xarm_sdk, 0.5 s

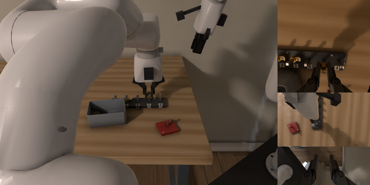R 450 -330 1019, 15 21 -97, 81 -59 0, 28. L 519 -158 862, 7 -4 -100, -54 -84 0, 17. Camera -65 244 1278, 73 -45 -51, -55 -83 -5
right.set_servo_cartesian([450.2, -330.3, 1019.3, 179.9, -15.1, 54.2])
right.set_gripper_position(269)
left.set_servo_cartesian([518.8, -158.0, 862.3, -179.9, -4.9, -32.9])
left.set_gripper_position(160)

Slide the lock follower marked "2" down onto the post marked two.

right.set_servo_cartesian([450.0, -330.4, 1019.3, 179.9, -15.1, 54.1])
left.set_servo_cartesian([519.4, -157.3, 849.7, -179.9, -5.0, -32.9])
left.set_gripper_position(3)
